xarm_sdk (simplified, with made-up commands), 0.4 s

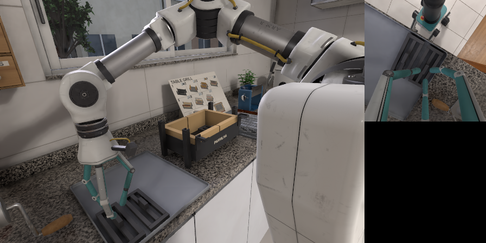R 375 215 70, 0 -1 -100, -14 99 -1, 29, tips 0 -21 199, 18 10 200, -18 10 200. Base. Camera -32 274 421, 77 -54 -35, -59 -80 -7
arm.set_servo_cartesian([374.8, 214.9, 69.7, -179.6, 0.0, -171.8])
arm.set_gripper_position(142)
arm.move_thumb(0.0, -21.2, 199.3)
arm.move_index(18.3, 10.3, 199.8)
arm.move_middle(-18.0, 10.5, 199.6)
base.move(0.0, 0.0, 0.0)

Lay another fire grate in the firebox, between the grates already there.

arm.set_servo_cartesian([373.2, 218.3, 60.1, -180.0, 0.2, -171.7])
arm.set_gripper_position(141)
arm.move_thumb(0.0, -21.3, 199.3)
arm.move_index(18.5, 10.3, 199.4)
arm.move_middle(-18.1, 10.4, 199.6)
base.move(0.0, 0.1, 0.0)
